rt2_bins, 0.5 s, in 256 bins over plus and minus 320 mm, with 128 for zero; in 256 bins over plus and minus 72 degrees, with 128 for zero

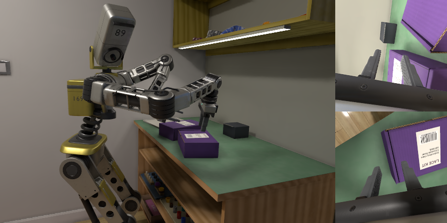R 489 -116 159, -12 25 -96, -8 96 26, 40. L 402 169 146, 92 24 -30, -31 -2 -95, 40. Base. Camera 325 -1144 400, 1 99 -17, 100 0 2

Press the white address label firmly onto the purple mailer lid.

0 130 122 130 128 128 128 162 128 128 128 128 128 128 162 128 128 128
